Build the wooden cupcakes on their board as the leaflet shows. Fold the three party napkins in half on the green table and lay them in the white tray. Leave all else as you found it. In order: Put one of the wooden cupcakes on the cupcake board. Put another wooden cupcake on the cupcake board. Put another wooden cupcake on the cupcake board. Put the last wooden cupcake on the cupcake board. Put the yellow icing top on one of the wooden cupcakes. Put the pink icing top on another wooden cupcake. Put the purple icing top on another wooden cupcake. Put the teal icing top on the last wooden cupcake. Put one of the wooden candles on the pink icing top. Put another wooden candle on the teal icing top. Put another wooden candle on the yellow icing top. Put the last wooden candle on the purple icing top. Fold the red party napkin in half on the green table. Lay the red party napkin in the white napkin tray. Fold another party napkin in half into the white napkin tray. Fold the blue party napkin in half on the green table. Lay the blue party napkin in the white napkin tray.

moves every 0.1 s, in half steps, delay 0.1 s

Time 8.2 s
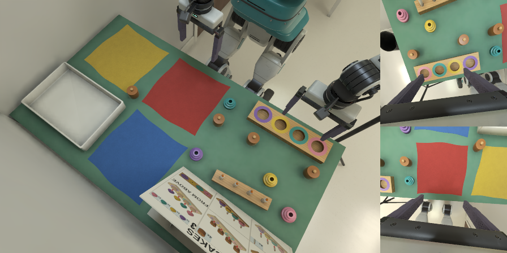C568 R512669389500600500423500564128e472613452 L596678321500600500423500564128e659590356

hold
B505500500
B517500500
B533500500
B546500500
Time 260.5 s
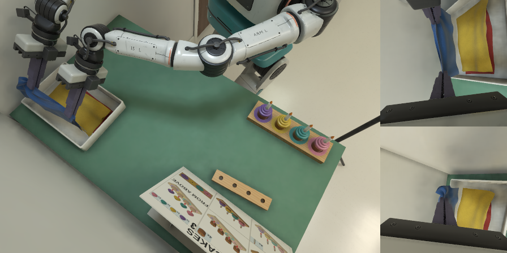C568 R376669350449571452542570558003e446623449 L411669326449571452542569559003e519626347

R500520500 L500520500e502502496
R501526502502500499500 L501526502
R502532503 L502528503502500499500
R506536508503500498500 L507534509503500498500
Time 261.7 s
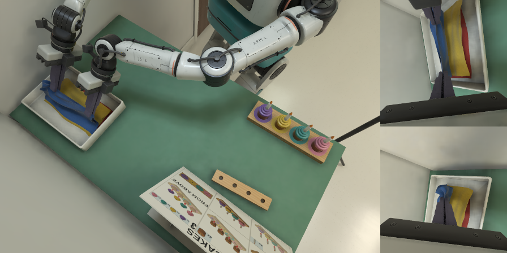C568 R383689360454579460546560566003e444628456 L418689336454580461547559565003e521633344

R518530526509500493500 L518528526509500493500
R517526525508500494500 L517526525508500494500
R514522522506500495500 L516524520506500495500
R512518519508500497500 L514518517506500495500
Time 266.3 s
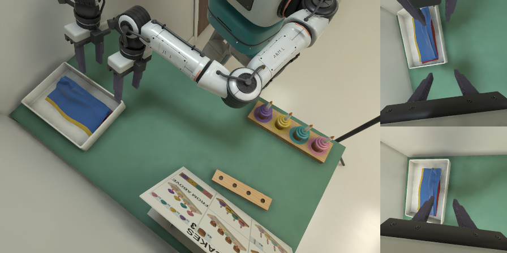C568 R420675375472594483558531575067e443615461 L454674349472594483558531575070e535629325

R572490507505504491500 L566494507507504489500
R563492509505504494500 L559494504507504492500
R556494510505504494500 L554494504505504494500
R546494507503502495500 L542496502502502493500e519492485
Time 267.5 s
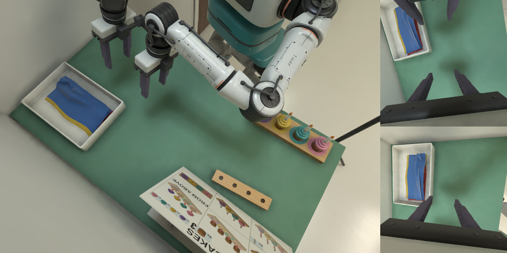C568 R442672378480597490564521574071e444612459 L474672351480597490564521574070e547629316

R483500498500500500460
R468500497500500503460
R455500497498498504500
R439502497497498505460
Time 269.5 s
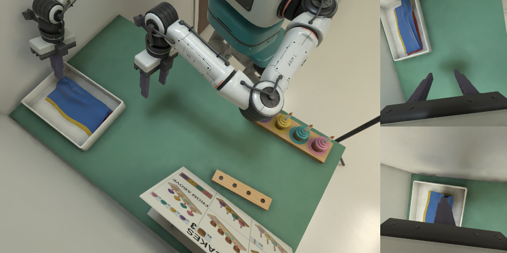C568 R382691374468592478554537576000e445626452 L474672351480597490564521574070e547629316

hold
R500500500
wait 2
R500504500498500501500
R500510500
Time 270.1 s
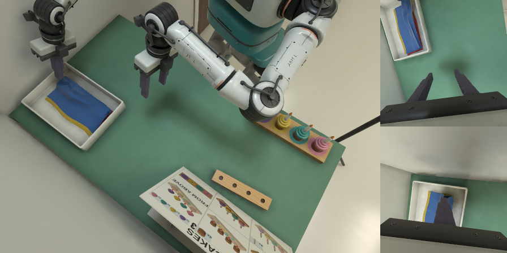C568 R382691374468592478554537576000e445626452 L474672351480597490564521574070e547629316

R500512500
R502512499
R500512500
R500512500
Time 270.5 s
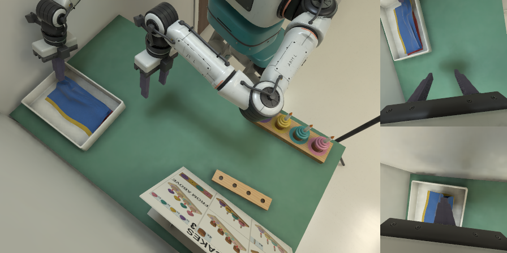C568 R382693374467592478554538575000e445627452 L474672351480597490564521574070e547629316

R500510500
R500510500
R500512500
R499512498
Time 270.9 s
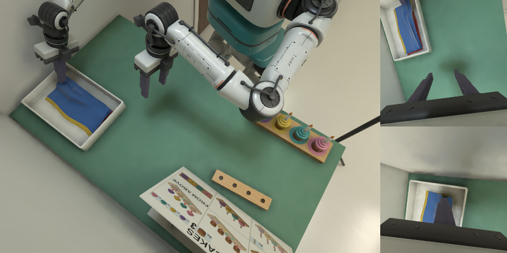C568 R382696374467592478554538575000e445629452 L474672351480597490564521574070e547629316

R500512500
R500512500
R500512500
R500510500
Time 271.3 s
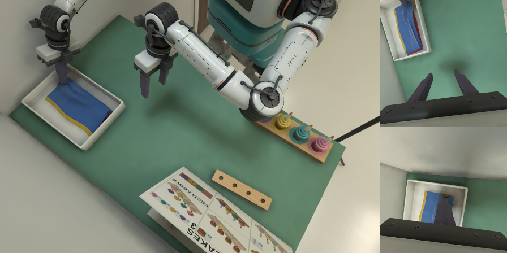C568 R382699374467592478554538575000e445630452 L474672351480597490564521574070e547629316

R500510500
R500510500
hold
R500502500
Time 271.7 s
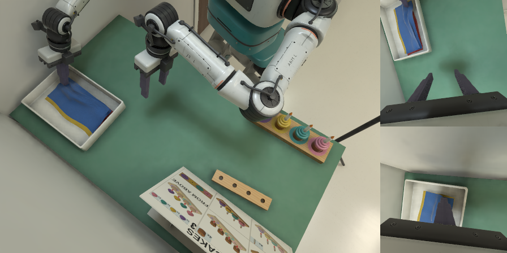C568 R382701374467592478554538575000e445631451 L474672351480597490564521574070e547629316

hold
R500502500
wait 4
R500502500
hold
hold
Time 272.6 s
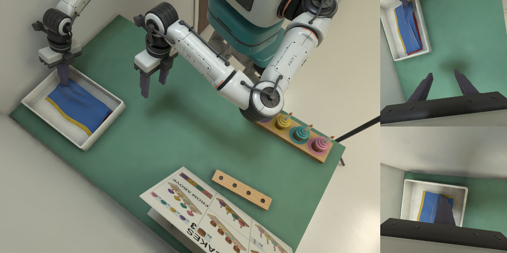C568 R382701374467592478554538575000e445631451 L474672351480597490564521574070e547629316

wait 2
R500492500
R503484500
R504470502
R507460502
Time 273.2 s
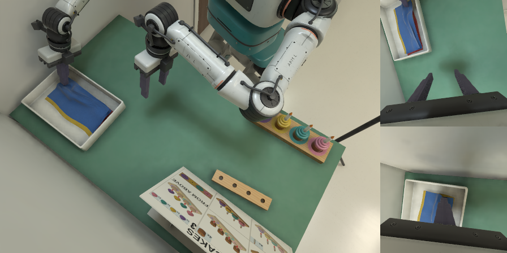C568 R382700374467592478554538575000e445631452 L474672351480597490564521574070e547629316

R511456504
R514456505
R516458505
R518462506
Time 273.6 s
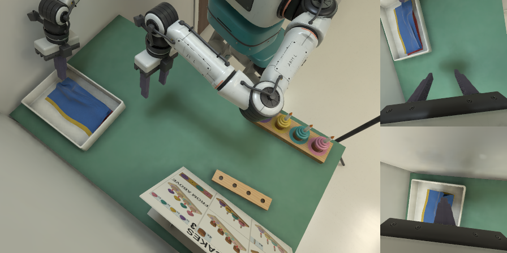C568 R385691375467592478554538575000e444626455 L474672351480597490564521574070e547629316

R514470505
R510480503
R504490502
hold
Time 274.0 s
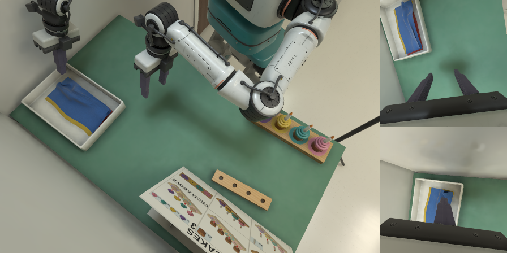C568 R388684376467592478554538575000e443622458 L474672351480597490564521574070e547629316

R500502500501500502500
hold
hold
R506492501
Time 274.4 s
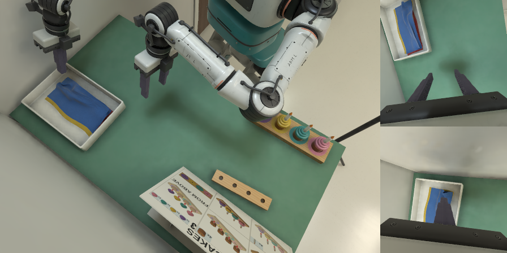C568 R388684376466592478554538576000e443622458 L474672351480597490564521574070e547629316

R512484503500500497540
R526472505502502496540e499478508
R543462507503502495540e499470511
R559460507503502495540
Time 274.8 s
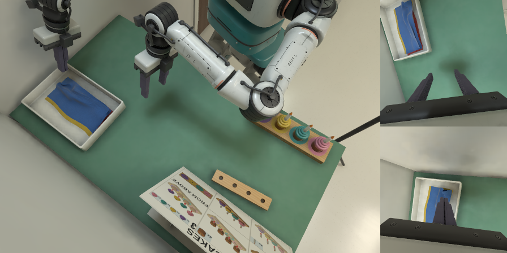C568 R391680376468592479555536575012e443620459 L474672351480597490564521574070e547628316

R572470507505504494536
R579476504505504491500
R584484503505504491500
R585492505505502494500
